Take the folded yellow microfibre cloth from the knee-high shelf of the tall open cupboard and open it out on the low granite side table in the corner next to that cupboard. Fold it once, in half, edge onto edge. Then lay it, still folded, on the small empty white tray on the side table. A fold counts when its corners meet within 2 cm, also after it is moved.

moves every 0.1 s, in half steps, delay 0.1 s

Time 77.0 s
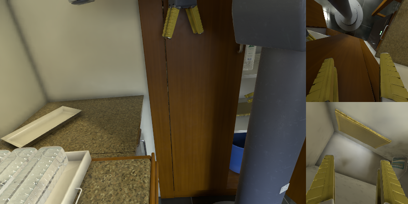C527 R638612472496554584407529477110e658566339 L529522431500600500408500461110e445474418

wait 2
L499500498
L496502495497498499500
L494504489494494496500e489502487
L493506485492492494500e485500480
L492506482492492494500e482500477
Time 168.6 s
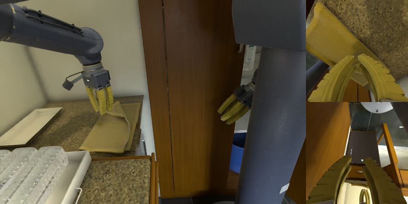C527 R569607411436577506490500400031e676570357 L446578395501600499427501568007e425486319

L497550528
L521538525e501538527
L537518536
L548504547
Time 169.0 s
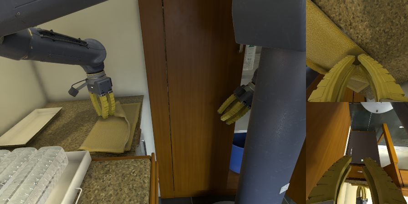C527 R569607411436577506490500400031e676570357 L449586402501600500427501568007e426495325

L550502547501500502500
L550500547
L550498547
L550498547
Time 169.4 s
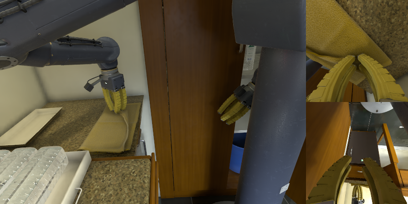C527 R569607411436577506490500400031e676570357 L459585412500600500427500568007e426505335

L550498547
L550496547
L548494547
L548492547
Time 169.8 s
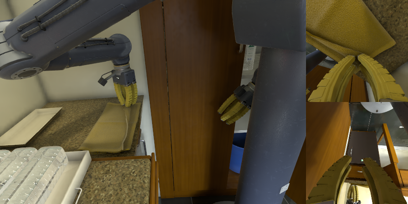C527 R569607411436577506490500400031e676570357 L469585421500600500427500568007e428513347

L546482543
L531452530
L513424508500496500515
L486416471500484500500
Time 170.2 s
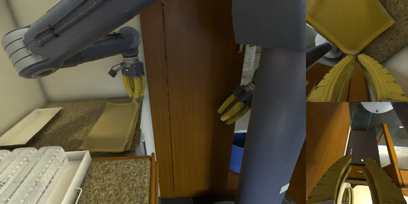C527 R569607411436577506490500400031e676570357 L476576428500600500426500568007e428512356

L466428436500472500533
L453440410499466498500
L449450405499464498534
L448454403499462498500
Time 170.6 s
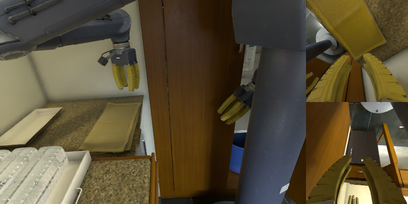C527 R569607411436576506491500400031e676570358 L468562412500600500413500550050e424496338

L446454404500460500525
L448454403498462501500
L446454404498462501525
L449454405499462498500
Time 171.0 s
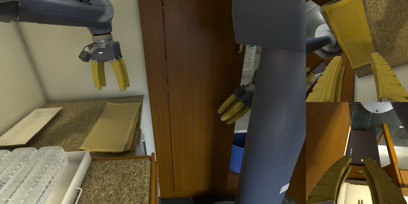C527 R569607411436576506491500400031e676570358 L457553392499600500403499524084e426474314

L451456411499464498516
L462466431500472500500
L473476450498480501500
L487488473
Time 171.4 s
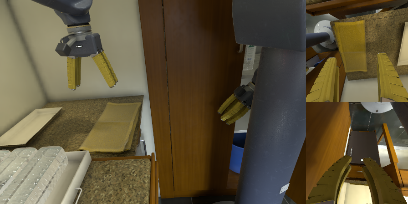C527 R569607411436576506490500400031e676570358 L449546377500600500400500503100e434455298

L494496489500496500500
hold
L501500502500500500500
L501500502
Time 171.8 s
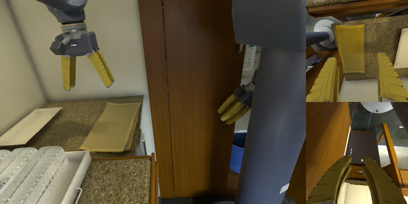C527 R569607411436576506490500400031e676570357 L449545376500600500400500502100e435453297

L503504501500500500460
L511520496500502500460
L523540494499504498460
L533556491499504496500
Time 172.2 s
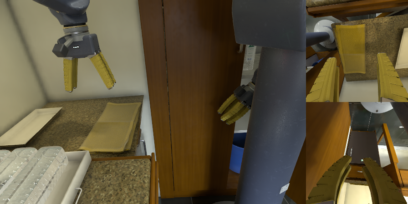C527 R569607411436576506490500400031e676570357 L451549375500600500400500503100e434455298

L539562491497504492500
L541564490497504491460
L539564491497504491460
L539564491497504492472
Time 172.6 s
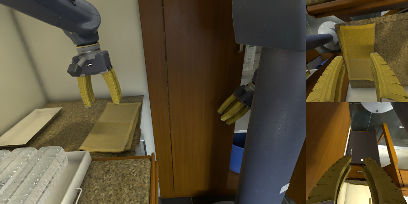C527 R569607411436576506490500400031e676570357 L459562373506600498400506506057e431462303

L539564491499506496500
L537564492
L536564494501502502500
L533562497501500504500
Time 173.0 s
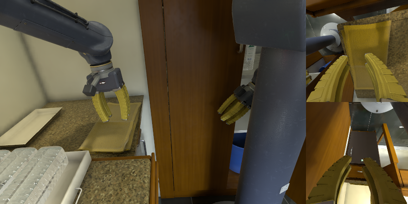C527 R569607411436576506490500400031e676570357 L467576372507600497401507508044e428471309

L529558499502500506500
L516548499503500509500
L506536500504500511489
L498520501
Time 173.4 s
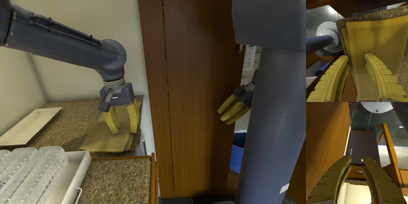C527 R569607411436577506490500400031e676570357 L471586372502600499400502509044e427481313

L496508501501500504480
L490500501
L488498502500500500471
L487500500
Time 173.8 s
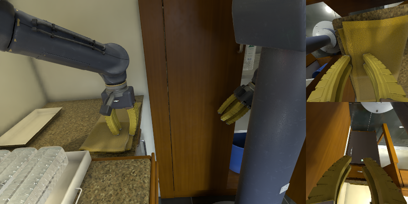C527 R569607411436577506490500400031e676570357 L469587372500600500400500509021e427481313

L490500501
L492500501
L492500501
hold
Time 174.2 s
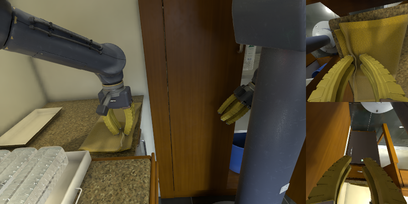C527 R569607411436577506490500400031e676570357 L467587372500600500400500508015e427480313

L498498501
L500490500
L500484500
L500486500
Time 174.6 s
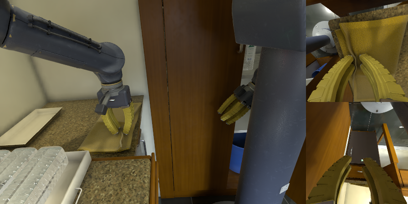C527 R569607411436577506490500400031e676570357 L467585372500600500400500508015e427479312

hold
hold
L500500500500500500485
hold
hold
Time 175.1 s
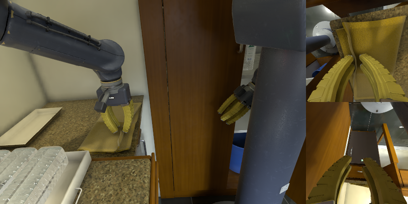C527 R569607411436577506490500400031e676570357 L467584372500600500400500508013e427478312

hold
hold
hold
hold
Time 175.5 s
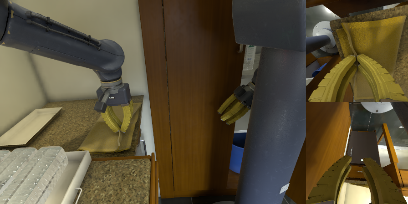C527 R569607411436577506490500400031e676570357 L467584372500600500400500508001e427478312

hold
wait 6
L510502503500498500500
L521502506500494500500
L525504506499492498500
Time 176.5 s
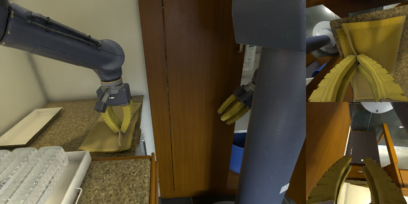C527 R569607411436577506490500400031e676570357 L468584373500600500400500507001e427480313

L523504507499492498500
L523504505499492496500
L521504506498492494500
L518504504498494494500
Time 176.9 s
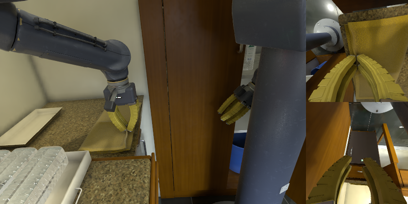C527 R569607411436577506490500400031e676570357 L473585374502600499400502502001e426484315

L516504505499494496500
hold
hold
hold
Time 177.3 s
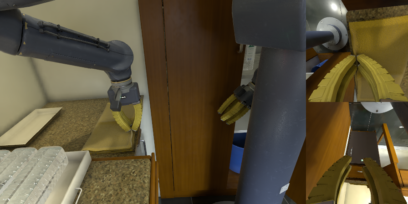C527 R569607411436577506490500400031e676570357 L476586375504600498400504498001e426485316

hold
L500500500500500500513
hold
hold
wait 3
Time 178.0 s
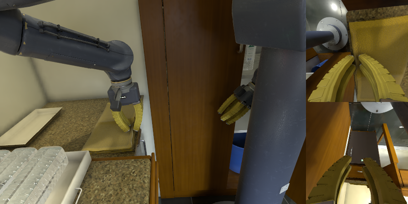C527 R569607411436577506490500400031e676570357 L476586375504600498400504498014e426485316

L500500500500500500511
hold
hold
hold
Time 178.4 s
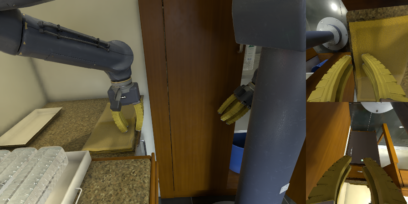C527 R569607411436577506490500400031e676570357 L476586375504600498400504498027e426485316

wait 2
L500490500497500497500
L502472499495500491500
L492458503497500491505
L476452504499502496500
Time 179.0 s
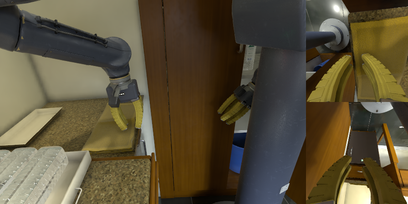C527 R569607411436577506490500400031e676570357 L475581375509600496400509498027e426481315

L448454509501502504509
L422454514506504513500
L403458518507504515500
L395464521504504513500
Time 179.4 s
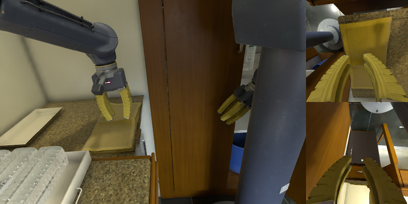C527 R569607411436576506490500400031e676570358 L461571377502600499400502501037e428471309

L391474522501502510500
L391484522501500508500
L390490525501500508500e503500495
L389496527501500510500
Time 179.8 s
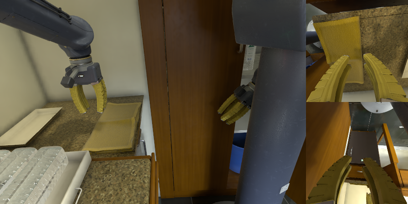C527 R569607411436576506490500400031e676570357 L439567381497600500400497502037e429467307

L389498527501500510500
L390500525501500510500
L390498525501500510500
L390498525499500511500
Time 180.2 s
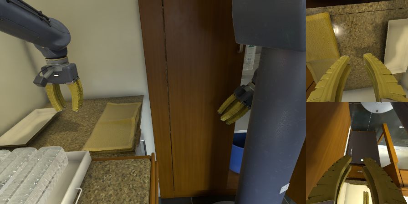C527 R569607411436576506490500400031e676570357 L416567386491600500400491502037e428470309

L393498526499500511500
L394500523501500510500
L408500521501500508500
L429500516501500508500
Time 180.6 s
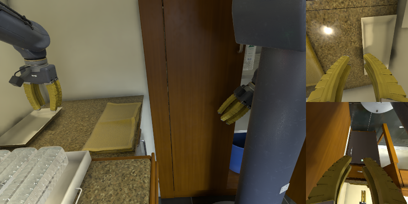C527 R569607411436577506490500400031e676570357 L394566391485599500401485502037e426475314

L458500512
hold
L496500501
hold
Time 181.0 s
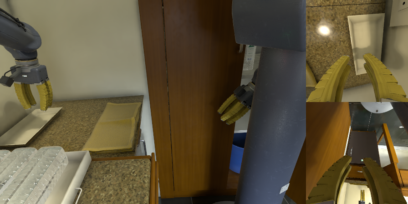C527 R569607411436577506490500400031e676570357 L389566392483599501401483502037e425477316

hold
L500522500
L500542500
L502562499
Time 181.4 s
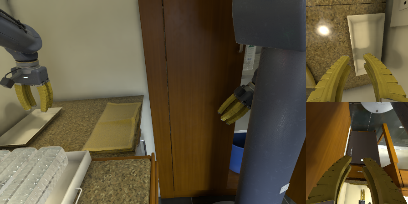C527 R569607411436576506490500400031e676570357 L389570392483599500401483502037e425478317

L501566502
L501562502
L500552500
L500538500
